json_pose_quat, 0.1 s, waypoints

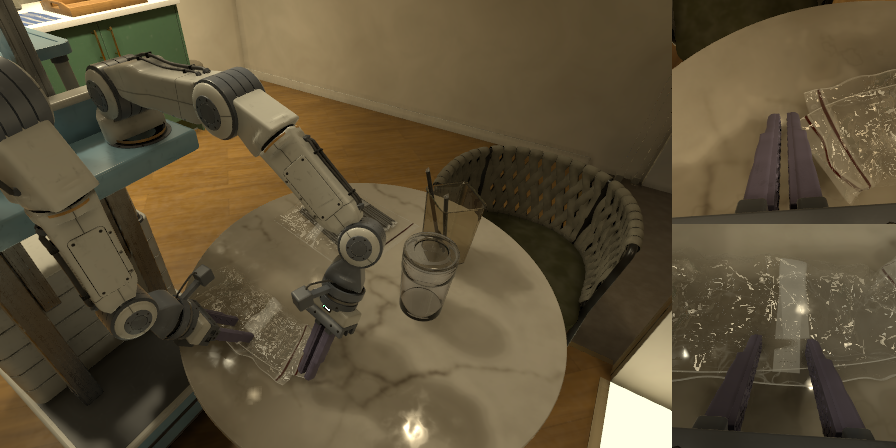R 658 50 766, 13 60 -79, 98 -20 0, 42. L 832 44 798, -10 -49 -87, -98 20 0, 6. Camera 1072 -223 1411, -43 63 -64, 83 56 0
{"right": {"position": [0.658, 0.050, 0.766], "rotation": [0.205, -0.733, -0.597, -0.255], "gripper": 0.042}, "left": {"position": [0.832, 0.044, 0.798], "rotation": [0.200, 0.610, -0.749, 0.163], "gripper": 0.006}}

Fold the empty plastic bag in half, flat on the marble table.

{"right": {"position": [0.658, 0.050, 0.764], "rotation": [0.205, -0.732, -0.599, -0.251]}, "left": {"position": [0.829, 0.048, 0.778], "rotation": [0.207, 0.609, -0.747, 0.167], "gripper": 0.008}}
